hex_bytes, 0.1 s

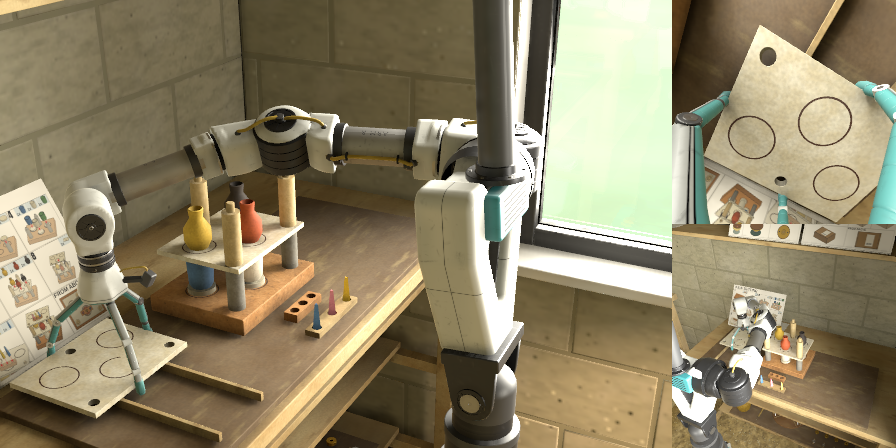R -405 869 1340, 3 100 7, -47 7 -88, 175, tips 0 -90 200, 100 55 186, -100 55 186. Base. Camera 887, -1 41 91, 100 2 0

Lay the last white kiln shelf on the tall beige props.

7F97ED7F3800800800000800800800800800800800800800800800800
